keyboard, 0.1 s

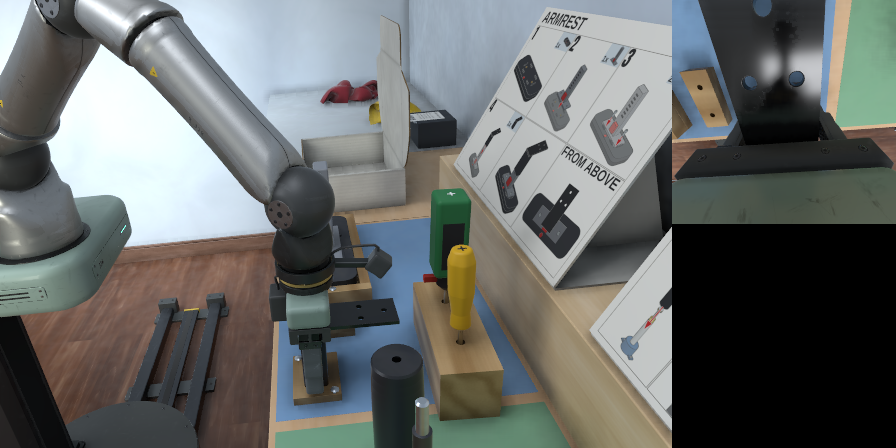R -63 453 531, -3 100 0, 7 1 -100, 70. Camera 485, -3 44 90, 100 7 0

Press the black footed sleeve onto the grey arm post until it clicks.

-
